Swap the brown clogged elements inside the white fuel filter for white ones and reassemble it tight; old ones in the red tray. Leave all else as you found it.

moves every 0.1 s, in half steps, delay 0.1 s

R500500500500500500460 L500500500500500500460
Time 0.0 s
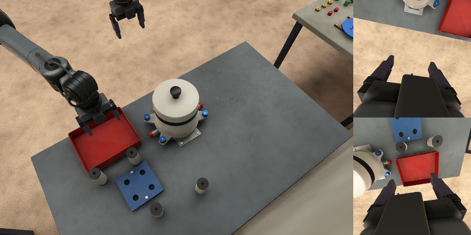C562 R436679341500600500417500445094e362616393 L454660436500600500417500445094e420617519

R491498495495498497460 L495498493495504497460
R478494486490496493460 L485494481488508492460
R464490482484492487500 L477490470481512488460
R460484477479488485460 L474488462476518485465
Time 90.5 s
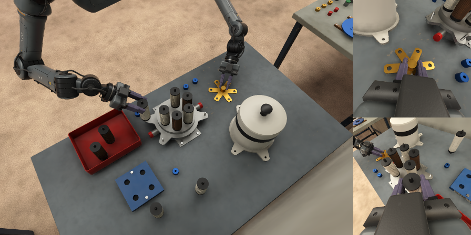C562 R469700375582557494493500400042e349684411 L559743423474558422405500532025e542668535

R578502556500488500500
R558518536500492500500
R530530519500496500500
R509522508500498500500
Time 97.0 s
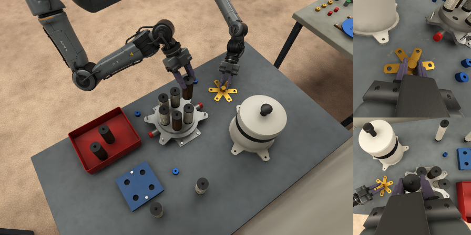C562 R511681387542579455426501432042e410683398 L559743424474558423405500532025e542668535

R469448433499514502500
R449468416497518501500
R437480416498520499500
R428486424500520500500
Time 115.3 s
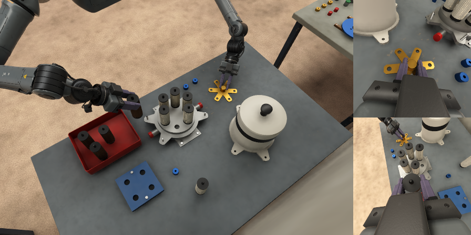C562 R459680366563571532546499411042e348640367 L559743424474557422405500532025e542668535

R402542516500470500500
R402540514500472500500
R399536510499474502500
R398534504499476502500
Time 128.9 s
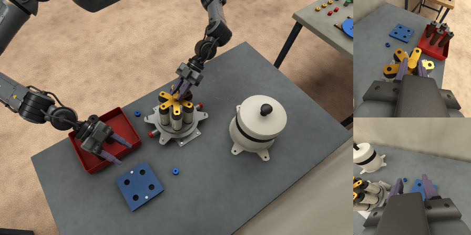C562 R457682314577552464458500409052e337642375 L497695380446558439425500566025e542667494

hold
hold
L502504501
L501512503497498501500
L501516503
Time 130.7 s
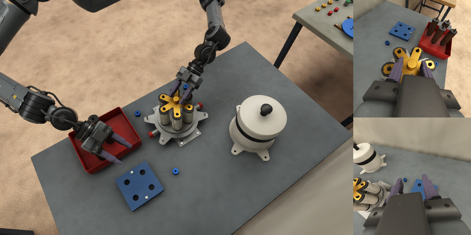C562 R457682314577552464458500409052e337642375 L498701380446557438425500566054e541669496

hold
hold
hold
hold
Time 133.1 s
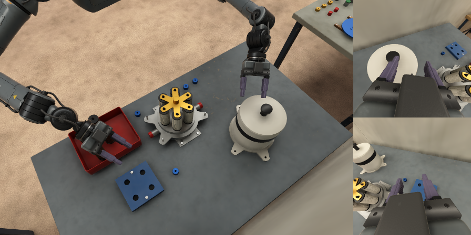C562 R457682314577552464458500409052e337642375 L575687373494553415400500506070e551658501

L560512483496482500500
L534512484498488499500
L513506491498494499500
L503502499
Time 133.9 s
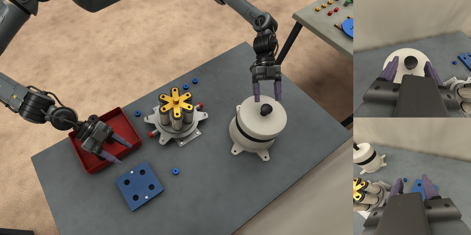C562 R457682314577552464458500409052e337642375 L587689369506550414400500494070e550658497

L501534468
L504532472
L504526479
L501518487
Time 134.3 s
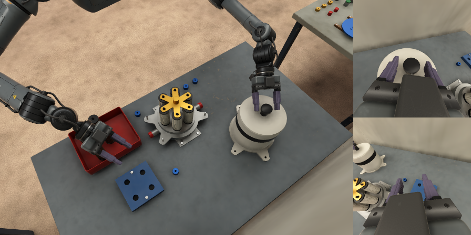C562 R457682314577552464458500409052e337642375 L587697363505550414400500494070e548658489

L500508493
L499502497
hold
hold
L500500500500502500460
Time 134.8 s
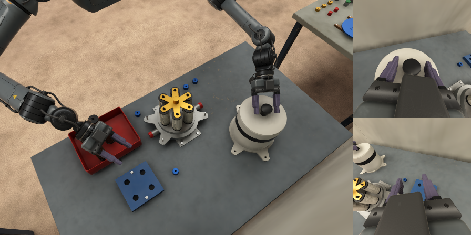C562 R457682314577552464458500409052e337642375 L587698361505550414400500494070e547658487

L500500500500502500460
L500500500500500500460
hold
L502500501500500500460
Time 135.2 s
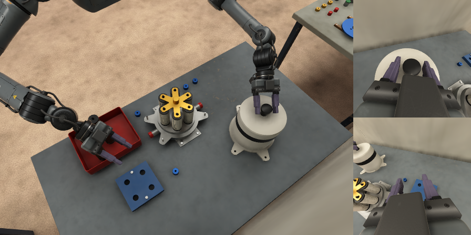C562 R457682314577552464458500409052e337642375 L587698361505550414400500495053e547657486

L502500501500500500460
L500500500500500500490
L500500500500500500490
L500486500500500500490
L500464500
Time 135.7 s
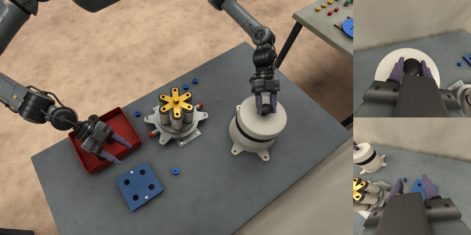C562 R457682314577552464458500409052e337642375 L587698361505550414400500495043e547657486

L501434498
L506402494
L499384502497502498500e525472520
L478386517497504498500e526478533
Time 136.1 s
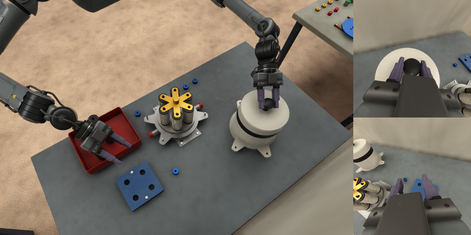C562 R456682314577552464458500409052e337642375 L587687362505552415400500494043e549655488

L457398527496508500500e520488539
L444410533496512500500e516494538
L436410533496514500500e514492535
L433414531497514498500e512490529
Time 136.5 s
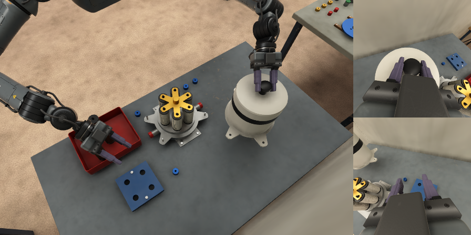C562 R456682314577552464458500409052e337642375 L576668369499551414400500501043e554652495

L428418528497516498500e511488521
L420426525496518500500e509488515
L414428524496520500500
L411436522497520501500
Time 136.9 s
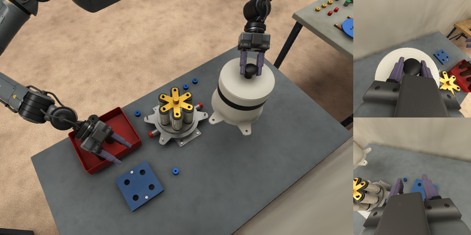C562 R456682314577552464458500409052e337642375 L559653376489551415401500513043e556650500

L407442517496522500500
L401448511496524500500
L397454506496526500500
L395462502496526500500
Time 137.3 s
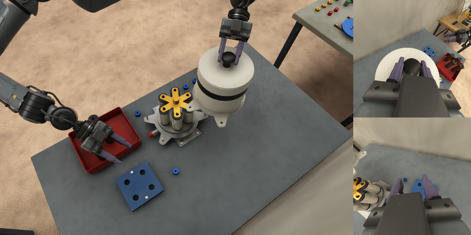C562 R456682314577552464458500409052e337642375 L538644380474551418404500530043e557648498

L394472499497528501500
L392476496497530501500e498486470
L394482492497530501500e498484470
L398488490497530501500e490492460
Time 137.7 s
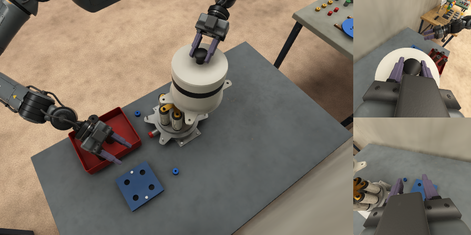C562 R456682314577552464458500409052e337642375 L514640379457551425413500549043e556646491

L411496491497526501500
L434502492497520501500
L461504494498512499500
L487498499500506500500
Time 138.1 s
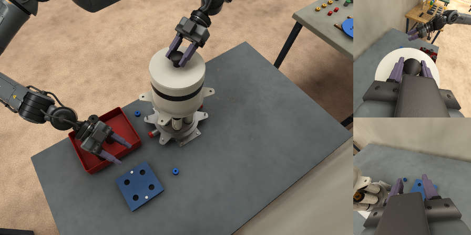C562 R456682314577552464458500409052e337642375 L496642378444550434423500564043e552646483

hold
hold
hold
L501492498
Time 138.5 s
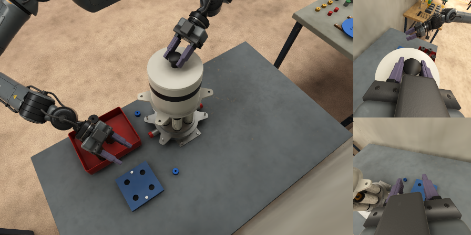C562 R457682314577552464458500409052e337642375 L496642378444551435424500565043e552646482

hold
L502492497
L502492497
hold
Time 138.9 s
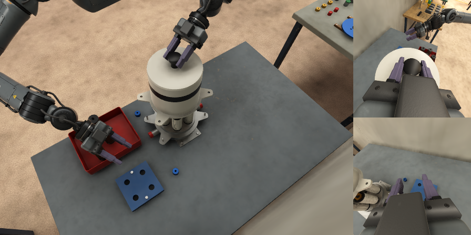C562 R457682314577552464458500409052e337642375 L495642377444551435424500565043e552646482

hold
hold
L503514499
L503538499
L502558501
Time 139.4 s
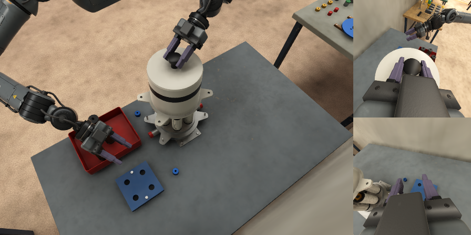C562 R457682314577552464458500409052e337642375 L495643377444550434424500565043e552647482

L502560501
L504570498
L504576498
L502578501
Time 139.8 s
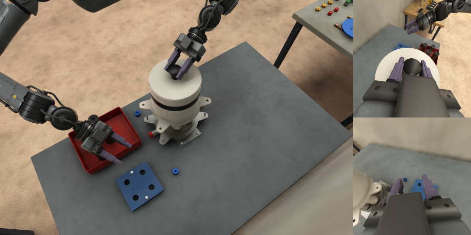C562 R457682314577552464458500409052e337642375 L495659377444550434424501565043e549655487

L502574501
L503560499
L501540498
L501516498500500500500
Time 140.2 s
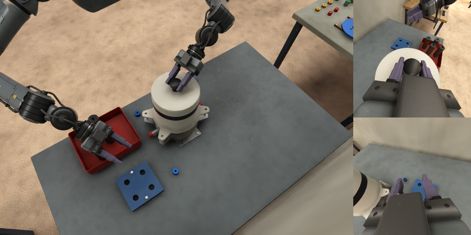C562 R457682314577552464458500409052e337642375 L495676377444550435424500565043e546662492

hold
hold
hold
hold
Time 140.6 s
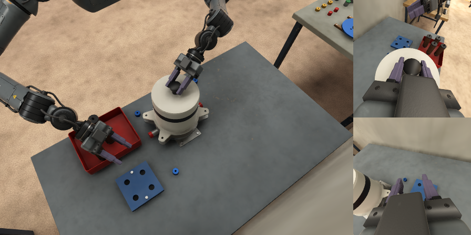C562 R457682314577552464458500409052e337642375 L495680377444551435424500565043e545663493

hold
L504492500
hold
hold
hold
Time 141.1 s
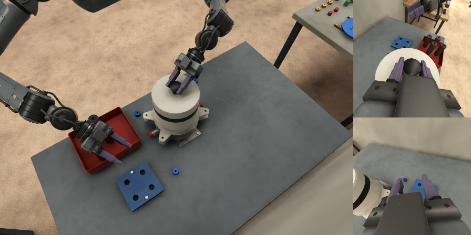C562 R457682314577552464458500409052e337642375 L496679377444551435424500565043e546663493

L502500501
L501508503499502502500
L501514503
L502512501
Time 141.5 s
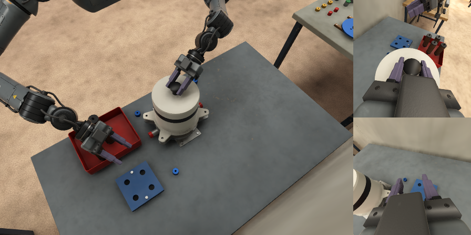C562 R457682314577552464458500409052e337642375 L495682378443550435425500566043e545664493

L503504499500500500500
hold
hold
hold
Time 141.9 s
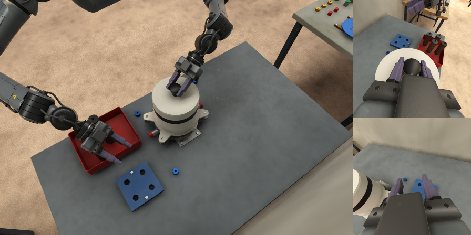C562 R457682314577552464458500409052e337642375 L495684378443551435425500566043e545665494

L501502498
L503512499
L503516499
L503512499
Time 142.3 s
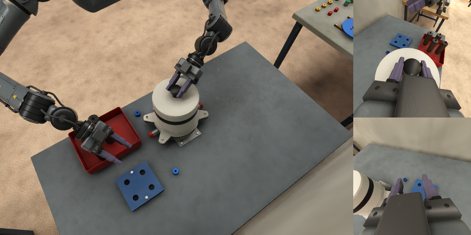C562 R457682314577552464458500409052e337642375 L495686378443550435425500566043e544665494

L503504499
hold
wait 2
R501498498500500500493 L501500498500500500510
L501500498500500500509
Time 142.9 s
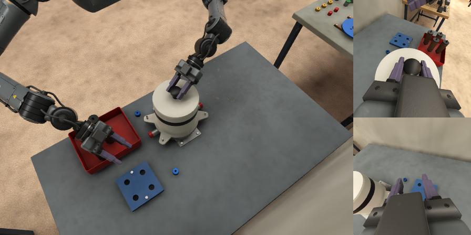C562 R457682314577552464458500409052e337642375 L495688377443551435425500566043e544666495

hold
hold
hold
hold
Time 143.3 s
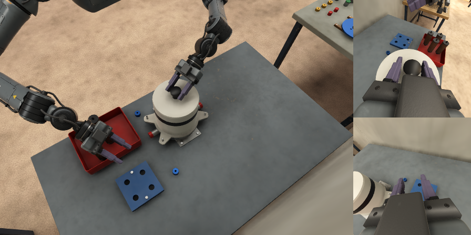C562 R457681314577552464458500409045e337642375 L496687377443550435425500566052e544666494

R502504501 L501504506
R512516500501500503500 L509488515
R522530499503502507500 L521470527
R531544500504502509500 L533462542504500498500
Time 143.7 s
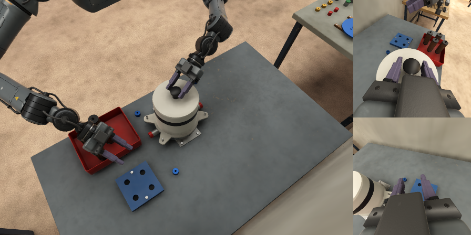C562 R458684314576554464457500410045e338643375 L497686379443550435425500566052e544666496

R535556501504502509500 L537464554505500496500
R538562500505502510500 L538492571510500492500
R540564504505502510500 L537524585516500486500
R542564505504502509500 L534548585517500485500
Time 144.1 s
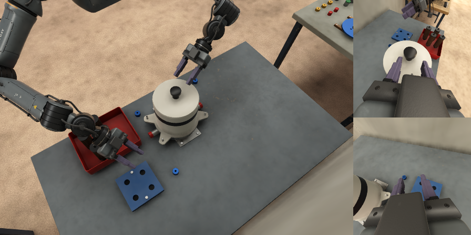C562 R466696314572560465456500410045e348652373 L505682393446557438425500566052e550661505

R540564504504502509500 L533564580516500486500
R539564506505502508500 L530574573517500487500
R541562507503502507500 L527578566516500486500
R542562508503502507500e552524500 L522584563515498488500
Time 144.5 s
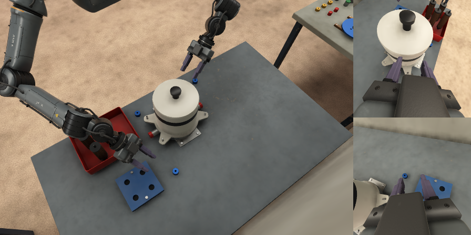C562 R475711315567566466455500411045e360660373 L512696410453570446425500566052e553658518

R543562511503502507500e552522500 L518586561514498490500
R543560511503502507500 L514588556514500490500
R544558513503502507500 L510590556514500490500
R542552512 L501588550511498490500
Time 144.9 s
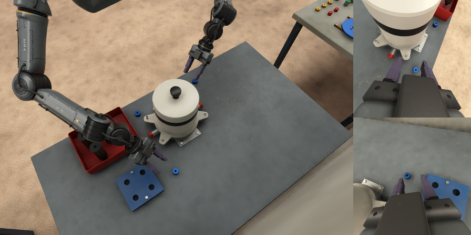C562 R485724317564570467454500411045e371665373 L516715423459579453424499565052e552659527

R537546512501502503500 L493584545511498490500
R530538509 L485570531
R522528502 L483550515502500497500
R510514499 L490526505502500497500
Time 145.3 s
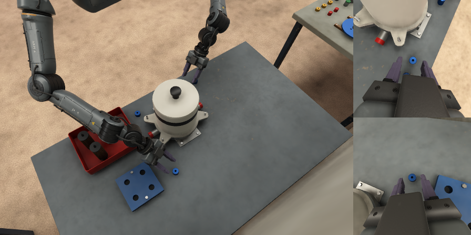C562 R493734319562571467453500412045e382669375 L514732431464583458424499564052e548662533

R503504499 L496508502
L500500500
hold
hold
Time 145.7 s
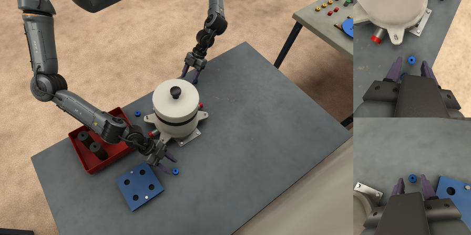C562 R494735319562571467453500412045e384670376 L513734432465584458424500564052e547663533

hold
L500502500
hold
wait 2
R507518497 L495520497
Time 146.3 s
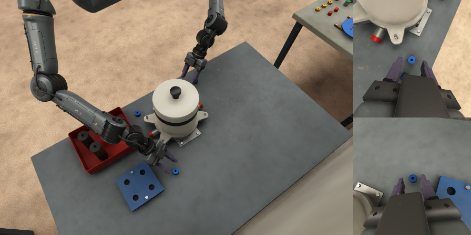C562 R494735319562571467453500412045e384670376 L513734432465584459424500564052e547663533

R514536492 L491540492
R517540492 L489546491
R514536492500502500500 L494540491
R511528493 L494532494
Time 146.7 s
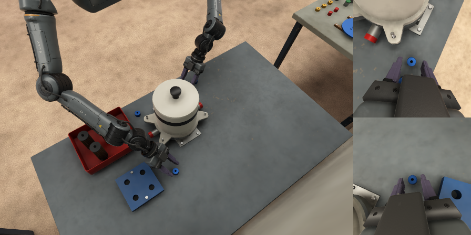C562 R496741318562571467453500412045e389671377 L511741430465584459424500565052e545667531

R508520498 L495522497499500502500
R504510498 L498510496
hold
hold
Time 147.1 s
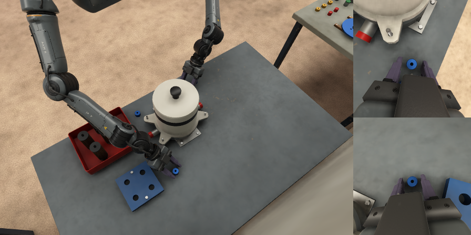C562 R498746317562571466453500412045e393672378 L510746429464584458424500565052e543669530

L500500500
R499500502500500500460 L500500500500500500460
R500500500500500500460 L500500500500500500460
R500500500500500500460 L500500500500500500460
R500500500
